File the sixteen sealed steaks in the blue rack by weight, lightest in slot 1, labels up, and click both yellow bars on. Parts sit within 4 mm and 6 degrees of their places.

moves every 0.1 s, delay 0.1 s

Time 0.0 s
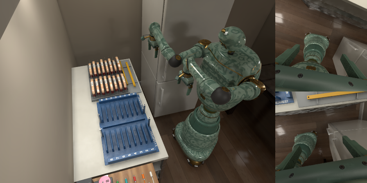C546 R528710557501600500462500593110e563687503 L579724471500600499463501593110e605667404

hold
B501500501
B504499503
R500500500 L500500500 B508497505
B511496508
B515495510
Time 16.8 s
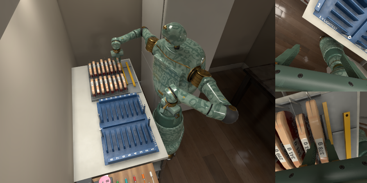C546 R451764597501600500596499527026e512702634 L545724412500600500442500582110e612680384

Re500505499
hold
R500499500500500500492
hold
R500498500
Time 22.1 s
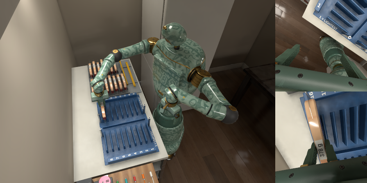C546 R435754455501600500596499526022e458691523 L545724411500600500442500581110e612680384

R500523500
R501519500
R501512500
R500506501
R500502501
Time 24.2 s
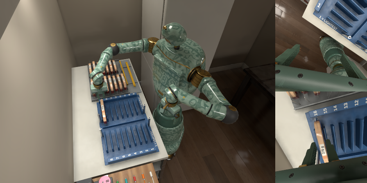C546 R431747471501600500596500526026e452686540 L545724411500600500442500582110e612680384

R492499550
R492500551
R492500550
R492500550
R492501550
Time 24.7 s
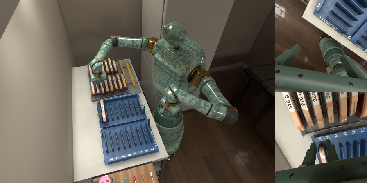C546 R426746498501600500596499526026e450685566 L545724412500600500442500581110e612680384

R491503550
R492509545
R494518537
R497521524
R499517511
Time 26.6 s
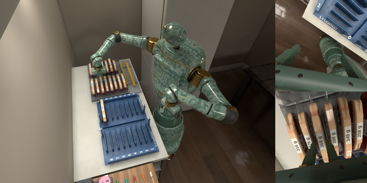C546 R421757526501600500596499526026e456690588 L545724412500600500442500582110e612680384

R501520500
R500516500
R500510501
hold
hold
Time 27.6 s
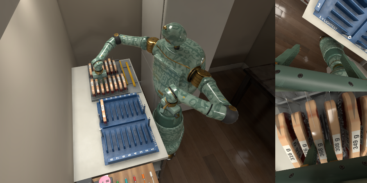C546 R421766526501600500596499526022e455693587 L545724412500600500442500581110e612680384

R501495500
R501486500500500500495
R500472500
R501456500
R503451495
R505455486
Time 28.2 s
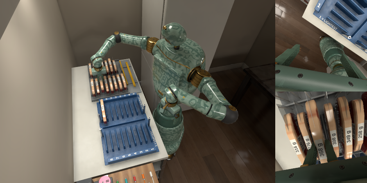C546 R421755526501600500596499526022e456689588 L545724412500600500442500581110e612680384

R509467472
R513479458
R515489450
R516495449
R517498448
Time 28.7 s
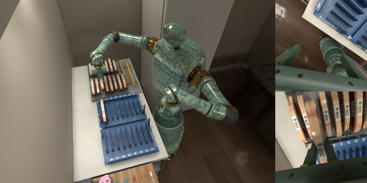C546 R427740508501600501596499526022e452683576 L545724411500600500442500581110e612680384

R517499448
R516499448
R516499447
R516501448
R516504449
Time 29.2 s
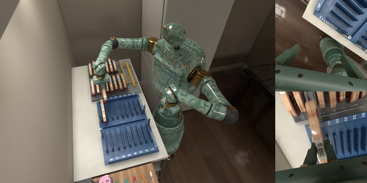C546 R436740479501600501596498526022e451683550 L545724411500600500442500582110e612680384

R514511455
R512521465
R507524478
R503520491
R500512499
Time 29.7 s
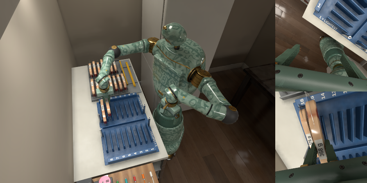C546 R444748458501600501596499526022e456688529 L545724411500600500442500582110e612680384

R500505501 L501499501
hold
hold
R500498501
hold
hold
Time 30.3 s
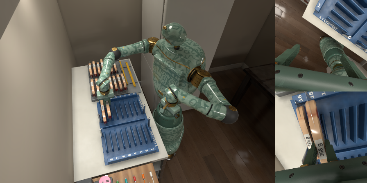C546 R444752457501600500596499526022e456690528 L545724411500600500442500581110e612680384

R500498502
hold
hold
hold
R501507500
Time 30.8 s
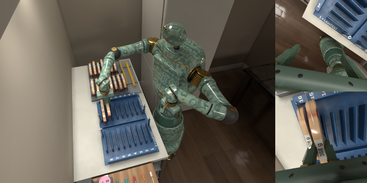C546 R444752458501600500596499526022e456690529 L545724411500600500442500581110e612680384

R501516500
R501525500
R500528500
R501522500
R501512500
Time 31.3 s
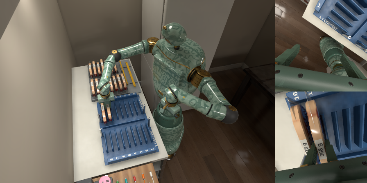C546 R444763458501600500596499526022e456696528 L545724411500600500442500581110e612680384

R501504500
hold
hold
hold
R501501501500501500510
R501501501500501500504
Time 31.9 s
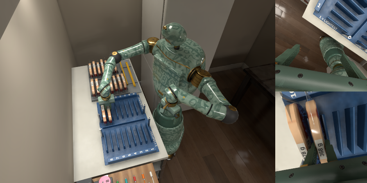C546 R444766458501600500596499526022e457698527 L545724411500600500442500582110e612680384

hold
R500499500
R500495500
R500487500
R500476502
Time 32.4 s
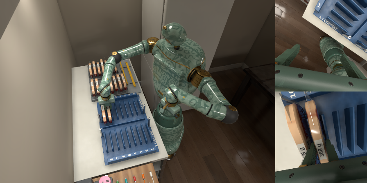C546 R444766458501600500597499525026e456698527 L545724411500600500442500581110e612680384

R500464504
R498463513e494481513
R495469527e491485527
R492480540
R490489547
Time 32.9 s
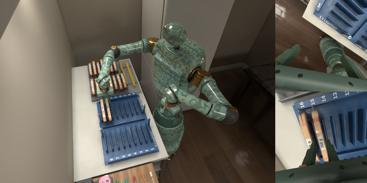C546 R443749464501600500597499526026e453689535 L546724411500600500442500582110e612680384

R490496551
R490499551
R489500552
R489500552501499499500
R490500552
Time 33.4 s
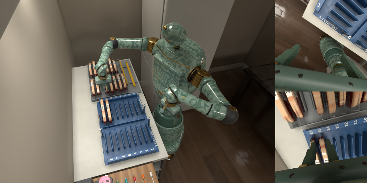C546 R436746491501600500597500526026e450687562 L545724411500600500442500581110e612680384

R490500552
R490500552
R490500552
R490499551
R490499550
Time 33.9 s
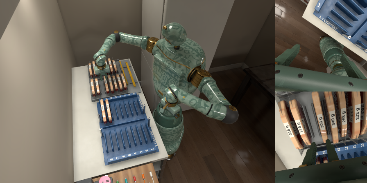C546 R430746519501600500596499526026e455686587 L545724412500600500442500581110e612680384

R490500551
R490500552
R490499550
R489499551
R489499550
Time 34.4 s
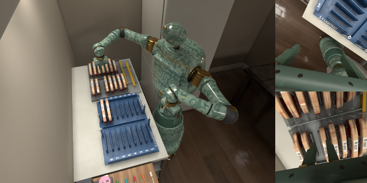C546 R423746548501600500596499526026e466688605 L545724412500600500442500581110e612680384

R490499551
R490501551
R490504550
R491510545
R492519537
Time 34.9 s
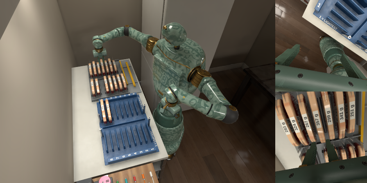C546 R417746576501600500596499526026e476690616 L545724412500600500442500581110e612680384

R495522524
R498518511
R499511503
R500505500
hold
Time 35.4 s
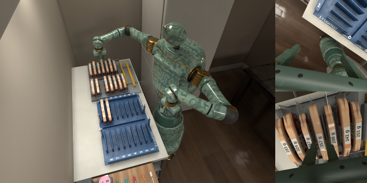C546 R414756587501600500596499526026e478691618 L545724412500600500442500581110e612680384

hold
hold
R500499500
hold
R500499499
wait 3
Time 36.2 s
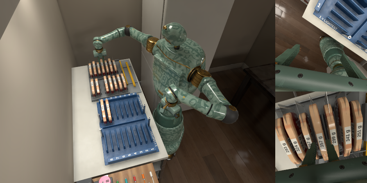C546 R414756587501600500596499526026e478691618 L545724412500600500442500582110e612680384

R501505500
R501512500
R501518500
R500520501
R500516501
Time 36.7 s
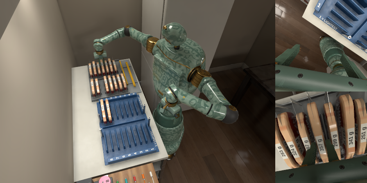C546 R414762587501600501596499526026e477692618 L545724412500600500442500582110e612680384

R501510500
hold
hold
hold
R500500500500500500492
hold
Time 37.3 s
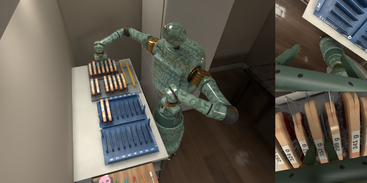C546 R414766587501600501596499526026e476692617 L545724412500600500442500581110e612680384

hold
hold
R500495500500500500495
R500487500
R500473500
R501456500
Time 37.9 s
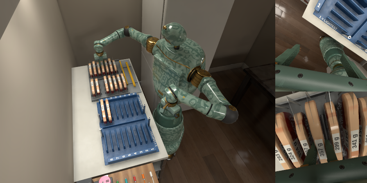C546 R414764587501600501596499526022e477692617 L545724412500600500442500581110e612680384

R502449498
R502450495
R504457484
R509469468
R513480456
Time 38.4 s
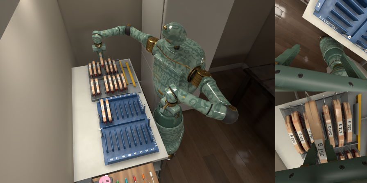C546 R415740584501600500596499526022e478690618 L545724412500600500442500581110e612680384

R514490450
R515496448
R515498448
R515498448
R516499448e480490478
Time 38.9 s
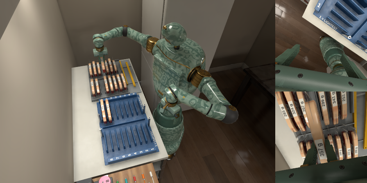C546 R423735557501600501596499526022e470689611 L545724412500600500442500581110e612680384

R516499447e480489474
R515498448e480494471
R515499448e480496468
R515499447
R515499447
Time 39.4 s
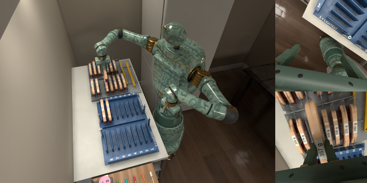C546 R432735529501600501596498526022e459685595 L545724412500600500442500582110e612680384

R515499447
R515498448
R515498447
R515499447
R515499447
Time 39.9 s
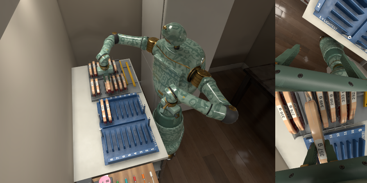C546 R441736500502600501596498526022e451684570 L545724412500600500442501581110e612680384

R515498448
R515499448
R515504449
R514511452
R511521463
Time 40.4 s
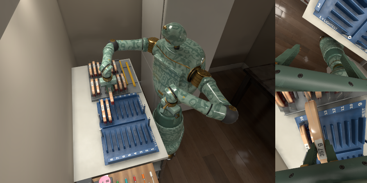C546 R449737471502600501596498526022e452684543 L545724411500600500442500581110e612680384

R506530478499500501500
R502530491
R500522498
R500512500
R500504500
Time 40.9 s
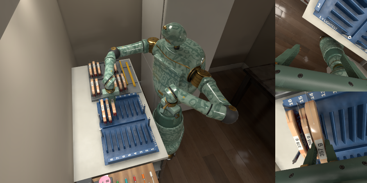C546 R453751460501600500597499526022e454692532 L545724412500600500442500582110e612680384

hold
hold
R500507501
R500517501
R501525500
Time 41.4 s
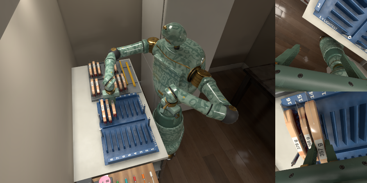C546 R453754460501600500596499526022e454694532 L545724411500600500442500581110e612680384

R501528500
R501521500
R500512501
R500505501
hold
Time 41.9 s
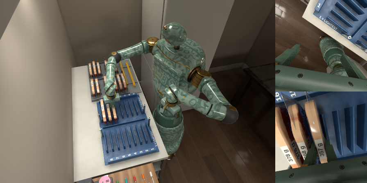C546 R453766460501600500596499526022e455701531 L545724411500600500442500581110e612680384

hold
hold
R500499500
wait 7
R500499500500500500510
R500499500500500500504
hold
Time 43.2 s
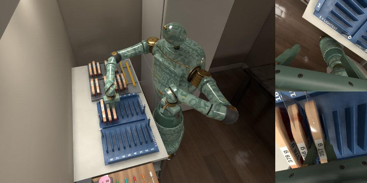C546 R453766460501600500596499526024e455701531 L545724411500600500442500581110e612680384

R501500501
R501499501
R500493501
R500483501
R500471503
